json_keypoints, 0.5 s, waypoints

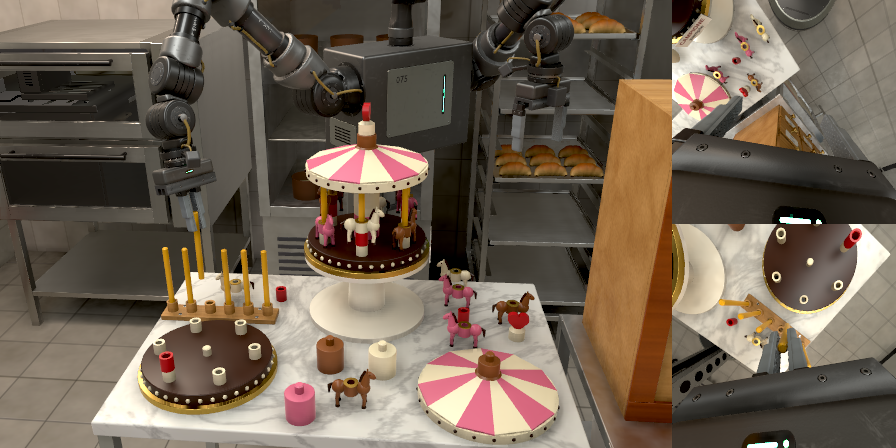R 225 -656 234, 25 4 -97, 18 -98 1, 11. L 526 -23 363, 0 0 -100, 0 100 0, 110. Base. Camera 1378 -1088 755, -76 51 -40, 56 83 -2
{"right": {"points": [194.5, -660.3, 350.3, 221.7, -640.3, 234.1, 227.3, -670.8, 234.3]}, "left": {"points": [525.5, -22.8, 483.1, 525.6, 42.0, 363.0, 525.6, -88.0, 363.2]}, "base": [0.0, 0.0, 0.000]}

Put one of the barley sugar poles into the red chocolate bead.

{"right": {"points": [346.6, -789.0, 337.1, 374.3, -769.5, 221.1, 379.4, -797.4, 221.1]}, "left": {"points": [526.8, -25.4, 482.4, 526.7, 39.6, 362.4, 526.7, -90.4, 362.4]}, "base": [-0.1, 0.0, 0.000]}
